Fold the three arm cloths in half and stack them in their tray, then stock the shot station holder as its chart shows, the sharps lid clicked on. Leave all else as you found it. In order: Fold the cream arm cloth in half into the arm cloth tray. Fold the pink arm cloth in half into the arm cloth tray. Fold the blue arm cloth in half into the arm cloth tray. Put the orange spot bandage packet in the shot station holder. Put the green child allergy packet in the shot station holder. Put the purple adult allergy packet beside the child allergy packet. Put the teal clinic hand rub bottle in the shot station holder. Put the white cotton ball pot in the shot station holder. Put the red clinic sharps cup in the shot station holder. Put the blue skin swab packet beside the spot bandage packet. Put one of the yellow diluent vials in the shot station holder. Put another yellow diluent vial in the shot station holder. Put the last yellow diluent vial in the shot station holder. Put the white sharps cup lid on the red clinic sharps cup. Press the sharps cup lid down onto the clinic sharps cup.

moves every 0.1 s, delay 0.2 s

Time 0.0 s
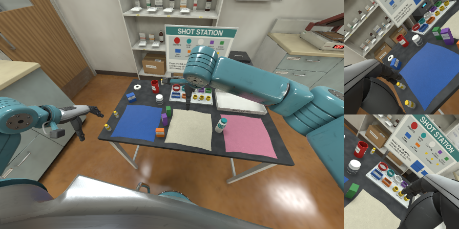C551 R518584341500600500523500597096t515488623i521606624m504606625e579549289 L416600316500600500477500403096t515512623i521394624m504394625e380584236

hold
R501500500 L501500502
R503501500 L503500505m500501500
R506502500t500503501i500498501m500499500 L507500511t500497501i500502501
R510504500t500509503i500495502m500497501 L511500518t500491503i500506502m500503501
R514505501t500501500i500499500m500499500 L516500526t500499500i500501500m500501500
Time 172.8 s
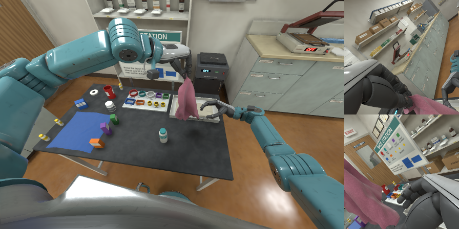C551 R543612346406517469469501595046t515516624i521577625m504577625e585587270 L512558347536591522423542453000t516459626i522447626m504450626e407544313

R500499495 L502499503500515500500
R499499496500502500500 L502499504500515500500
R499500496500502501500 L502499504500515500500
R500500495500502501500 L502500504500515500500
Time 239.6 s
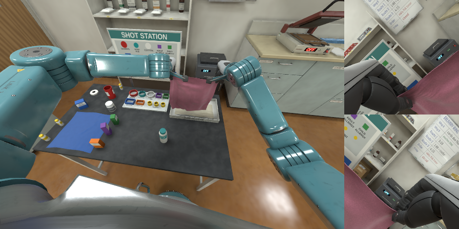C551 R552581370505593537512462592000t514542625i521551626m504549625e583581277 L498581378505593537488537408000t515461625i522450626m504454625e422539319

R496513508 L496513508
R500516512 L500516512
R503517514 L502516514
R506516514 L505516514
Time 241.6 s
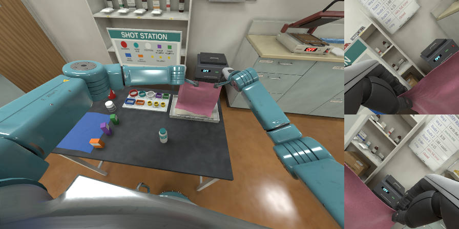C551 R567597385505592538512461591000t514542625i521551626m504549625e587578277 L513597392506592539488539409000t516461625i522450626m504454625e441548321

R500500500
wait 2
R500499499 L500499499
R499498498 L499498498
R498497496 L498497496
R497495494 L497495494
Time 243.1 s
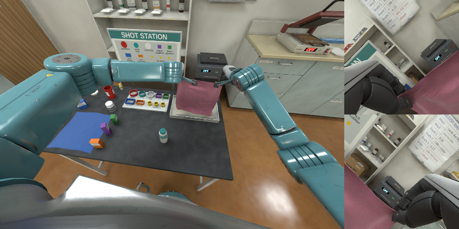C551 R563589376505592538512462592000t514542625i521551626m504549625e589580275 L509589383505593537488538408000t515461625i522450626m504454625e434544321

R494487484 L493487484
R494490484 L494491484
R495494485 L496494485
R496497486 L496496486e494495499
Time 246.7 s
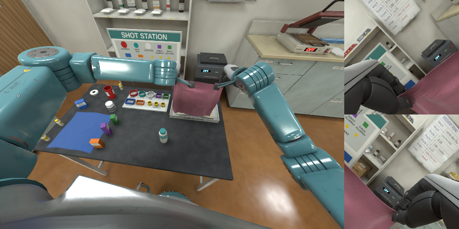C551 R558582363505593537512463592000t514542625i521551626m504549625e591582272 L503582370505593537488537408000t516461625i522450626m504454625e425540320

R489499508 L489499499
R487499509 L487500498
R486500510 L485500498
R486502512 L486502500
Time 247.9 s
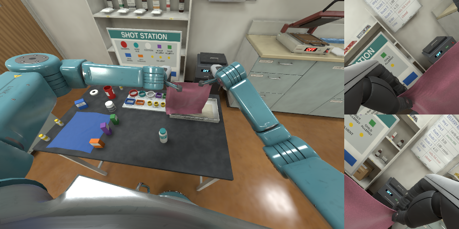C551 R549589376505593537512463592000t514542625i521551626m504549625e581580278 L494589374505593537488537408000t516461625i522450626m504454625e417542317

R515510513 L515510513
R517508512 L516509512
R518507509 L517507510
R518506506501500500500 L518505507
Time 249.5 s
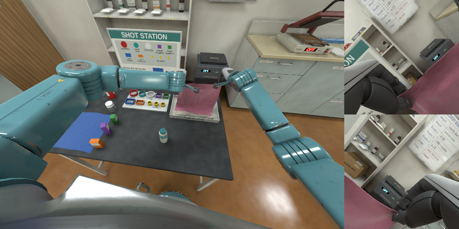C551 R567597385505592539512461591000t514542625i521551626m504549625e586578277 L512597383505592539488539409000t516461625i522450626m504454625e438548321

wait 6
R500501501 L500501501
R500502501 L500502502
R499503502 L499503504
R499504503 L499504506
R499505504501500500500 L499506509501500500500
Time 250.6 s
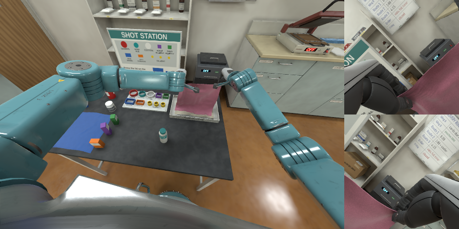C551 R567597386505592539512461591000t514542625i521551626m504549625e586578277 L512597383505592539488539409000t516461625i522450626m504454625e438548321

R499506505 L499508511
R498508506501500500500 L499510513502500500500
R497509508502500500500 L499511515
R497511509502500500500 L498512517502500499500
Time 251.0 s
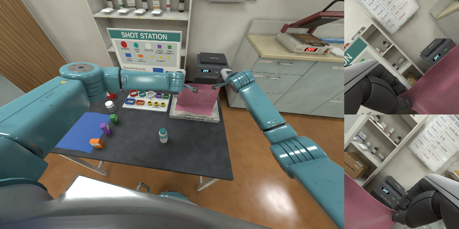C551 R567600387505592539512460591000t514542625i521551626m504549625e584579278 L512600387505592539488540409000t516461625i522450626m504454625e439550320

R498511509502500500500 L498512518502500499500
R498511509502500500500 L498513518502500500500
R498512508502500499500 L499514517502500500500
R499514508502500499500 L499517515502500500500
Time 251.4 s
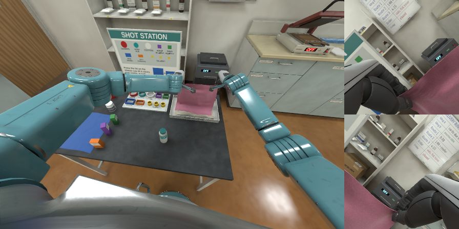C551 R566604391505591542512458590000t514542625i521551626m504549625e581579279 L511605394506591542489542410000t515461625i522450626m504454625e442553320

R499516508502500500500 L500517514502500500500
R501517507502500500500 L501519513502500500500
R501518506502500500500 L502519511502500499500e517510495
R501519504 L502520508502500499500e516510495
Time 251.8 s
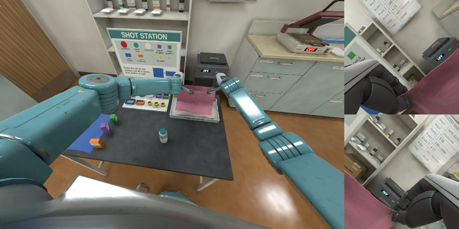C551 R565609394506590544511456589000t514542625i521551626m504549625e577578281 L511611400506590544488544411000t515461625i522450626m504454625e447558319

R500519502501500500500 L501519505
R499518497 L500518499
R499515492 L499514494
R498511486499500500500 L498509488499500500500
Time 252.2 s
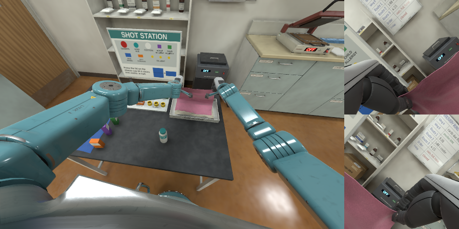C551 R565617396506589546511454588000t514542625i521551626m504549625e573579282 L512620404506589546489546412000t515461625i522450626m504454625e453562316

R498507481497500500500 L497506483497500500500
R498505479496500500500 L497503482497500501500
R497504479497500501500e514511485 L497503481497500501500
R497507480497500501500 L498506482496500501500
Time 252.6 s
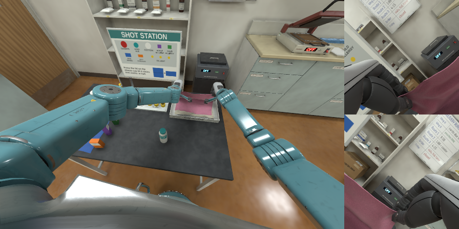C551 R565622391506589544511455589000t514542625i521551626m504549625e575584277 L511624400506589545489545411000t515461625i522450626m504454625e451565316

R498511481496500500500 L498510483495500500500
R498514483495500500500 L498513484495500500500
R497515484495500501500 L497514486495500501500
R498516485495500501500 L498515486495500501500e498502500
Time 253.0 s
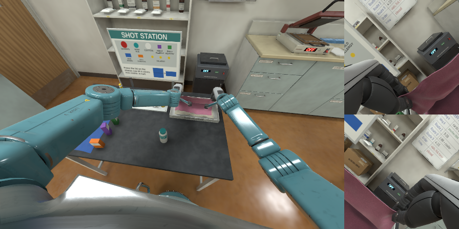C551 R564625382506591540512460591000t514542625i521551626m504549625e580589271 L510627392506592540488540409000t515461625i522450626m504454625e446565316

R499517486495500501500 L499515487495500501500e499502500
R499517489495500501500 L499515490496500501500e500503499
R498517491495500501500 L499515491496500501500
R498515493496500500500 L499514493496500500500
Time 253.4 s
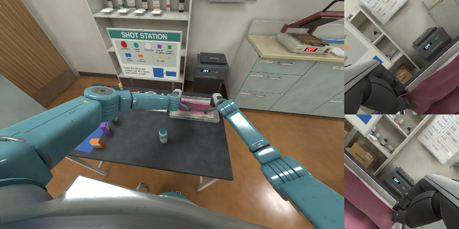C551 R563632376505594534512466593000t514542625i521551626m504549625e581592268 L509633386505594533488534407000t515461625i522450626m504454625e444566316

R499513494497500500500 L499512494496500500500
R499511495497500500500 L500510495497500500500
R499509496 L500508496498500500500
R499506497498500501500 L500505498
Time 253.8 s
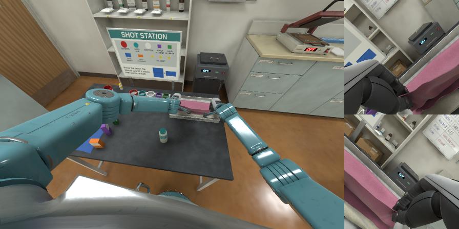C551 R562638372504596528512472595000t514542625i521551626m504549625e581593266 L508639383504596528488528405000t516461625i522450626m504454625e444568315

R500504498 L500503499499500500500
hold
hold
hold
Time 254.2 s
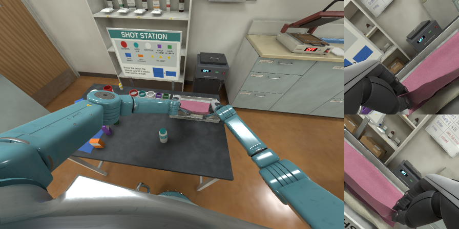C551 R562641371503597525512474596000t514542625i521551626m504549625e580593266 L509641382504596526488526404000t516461625i522450626m504454625e445569314

R500500500501500499500 L499500500501500500500
R500501500502500499500 L499501500502500500500
R500503500504500500500 L500503500504500500500
R500503501506500500500 L500504500506500500500
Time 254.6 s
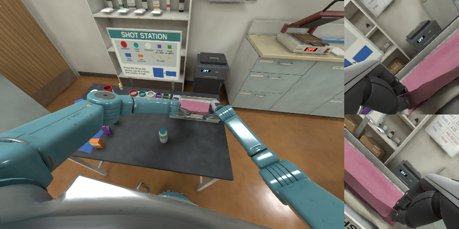C551 R562641371504596526512473596000t514542625i521551626m504549625e580594266 L508641381504596526488527404000t516461625i522450626m504454625e445569314

R500503500505500499500 L500503500505500499500
R500502500504500499500t502511496i499491497 L500502500503500499500m500503498
Rt501505498i499496499m500502499 Lt500493497i499504498m500498499
Rt501494499i500507500m500510500 L500500500501500500500t500503499i500493500m500487501
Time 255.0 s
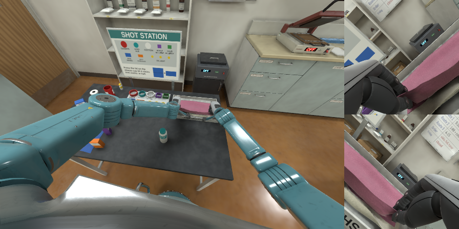C551 R562642371505594533512467594000t514542625i522551626m504549625e580595264 L508642382505594533488533406000t516461625i522450626m504454625e445572313

Rt501488500i499513501m500513500 L500500500t500510499i500487500m500483500
Rt501487500i500513499m500514500 Lt500512500i500483501m500484500
Ri500510499 Li500490500m500491500
Rt500496500m500504500 Lt500504500m500497500
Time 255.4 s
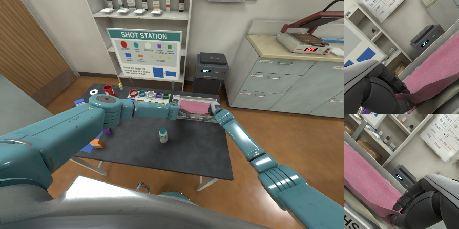C551 R562642371505594534512466593005t515536624i521556626m504558625e579596263 L508642382505594534488534407006t515464624i521444625m504443626e445572313

Rt500499500i500502500 Lt500501500
hold
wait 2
R500498500499500500500 L500498500499500500500
R500495499498500500500i500501500 L500495499498500500500m500499500
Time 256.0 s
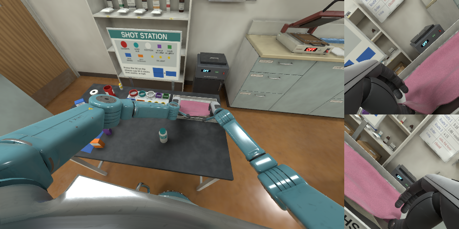C551 R562642371505594534512466593023t515527624i521566625m504566625e579596263 L508643382505594534488534407023t515473624i521434626m504434625e445572313

R500490499497500501500 L500490499497500501500
R499486498496500501500t500499500i500501500m500501500 L500486498496500501500t500501500i500499500
R499481498495500501500 L500480496495500501500m500499500e493483507
R499477496494500501500t500498500i500502500m500502500 L499477494494500501500t500502500i500498500m500498500e491480508
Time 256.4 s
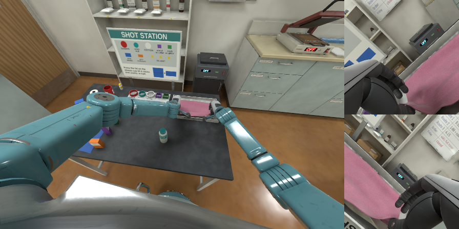C551 R562640371504595531512469594023t515527624i521566625m504566625e580595264 L508640381504595531488531406024t515473624i521434626m504434625e444571314

R500473494493500501500 L498473492493500501500
R499471493493500501500t500498500i500502500m500502500 L498471491493500501500t500502500i500498500m500498500
R499472494494500500500 L499472491494500501500
R499475494495500500500i500501500m500502500 L499476491495500501500m500499500
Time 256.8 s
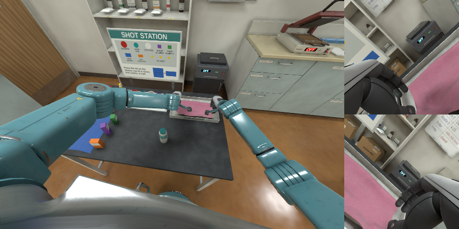C551 R562630368503597522513478597027t515526624i521568625m504568625e584592266 L508630378503597522487523403028t515474624i521432626m504432625e440564317

R500480495496500501500t500499500e507491506 L499480493495500500500t500501500
R500484496496500501500 L499484495496500500500
R500489498 L500489496
R500493499 L500493498499500500500
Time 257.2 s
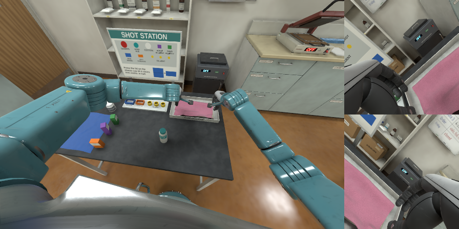C551 R561620366502599516513484598030t515524624i521569625m504570625e586589268 L507620375502599515487515402030t515476624i521431626m504431625e436557319

L500497499
hold
hold
R498502498499500500500t500498500i500502500m500501500 L500503498499500501500t500502500i500498500m500498500
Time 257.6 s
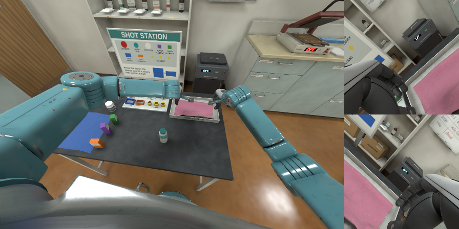C551 R561618365502599514513486598030t515524624i521569625m504570625e587587269 L507618374502599514487514402030t515476624i521431626m504431625e435556319

R497505496498499500500t500497500i500503500m500503500 L501505495499501501500t500503500i500497500m500497500
R495510493498498500500t500495500i500505500m500505500 L503510491498502501500t500505500i500495500m500495500e502500500
R494514490497498500500t500497500i500502500m500502500 L505514488497503500500t501503500i500498500m500498500
R492517487496497500500t500493500i500506500m500506500 L507517484496503500500t501507500i500494500m500494500
R491520485495496501500t500497500i500502500m500502500 L507521481495504501500t500502500i500498500m500498500
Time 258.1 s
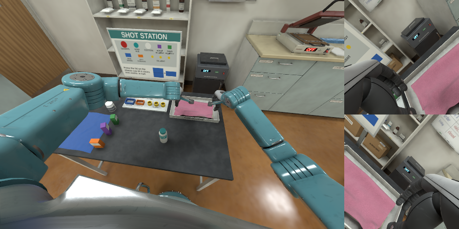C551 R560620363502599512511488599036t515521624i521573625m504573625e587588268 L508620371501599512486512402036t515479624i521428626m504427625e436556319

R491522484495496501500t501493500i500507500m500507500 L507521480495504502500t500507500i500493500m500493500
R490522484495496501500t501498500i500502500m500502500 L507521480495504501500t500502500i500498500m500498500
R491519486495496500500t500494500i500507500m500506500 L507519482496504501500t500507500i500493500m500494500
R493516488496497500500t500498500i500502500m500502500 L506516485496504501500t500502500i500498500m500498500
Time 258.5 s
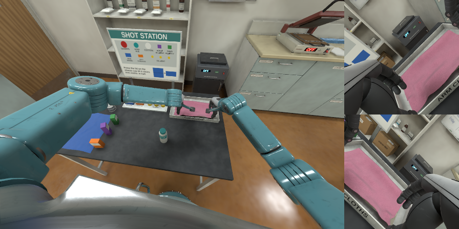C551 R557628357501600506507494600046t515516624i521577625m504578625e587591265 L511628364501600506480506402046t515484624i522423626m504422625e437559318

R495512492497498500500t500493500i500507500m500506500 L504511490t500507500i500494500m500494500
R497507495t500491500i500508500m500509500 L502507494498501500500t500509500i500491500m500491500
R498503497 L501504497
Ri500504500
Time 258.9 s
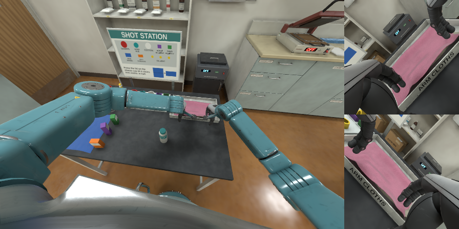C551 R554635352500600500502500600057t515511624i521583625m504583625e586593263 L513635357499600501476500403057t515489624i522417626m504417625e439563317

R500500500
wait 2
R500501500
L500501500
R500503500 L500503500
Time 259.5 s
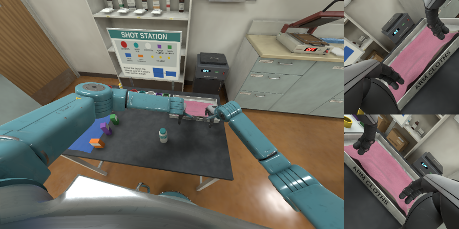C551 R553636351500600500502500600072t515503624i521590625m504591625e586594262 L513636357500600499475499403073t515497624i522409626m504409625e439563317

R500505500 L500505500
R500506500500499500500 L500506500
R500506500 L500506500e502500500
R500505500 L500506500
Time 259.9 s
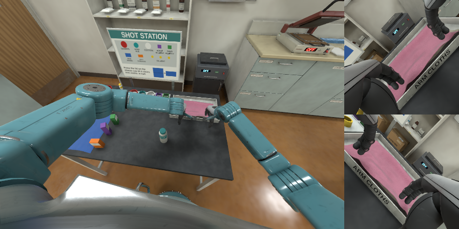C551 R553637351500600500502500600072t515503624i521590625m504591625e586594262 L513637357500600499475499403073t515497624i522409626m504409625e440564317

R500505500 L500506500
R500505500 L500506500
R500506500 L500506500
R500506500 L500506499
